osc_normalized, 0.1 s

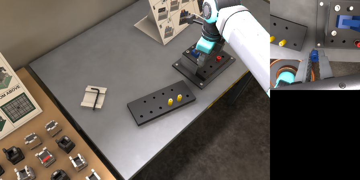R 561 -395 154, 0 1 -100, 6 -100 -1, 15. Camera 428 200 823, 32 -44 -84, -81 -59 0

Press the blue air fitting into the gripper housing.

[-0.031, -0.118, -0.058, 0.000, 0.000, 0.000, 1.00]
